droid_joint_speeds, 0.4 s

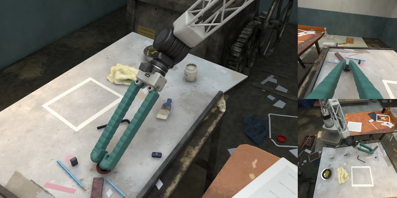R joints -45 38 98 79 45 58, 583 926 42, -21 76 -61, 96 27 0, 15. Torso joints 178. Camera -33 1124 793, 66 -39 -64, -54 -84 -3

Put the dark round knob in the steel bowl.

[0.01, -0.03, -0.02, -0.05, 0.02, 0.06, 1.00, 0.000]
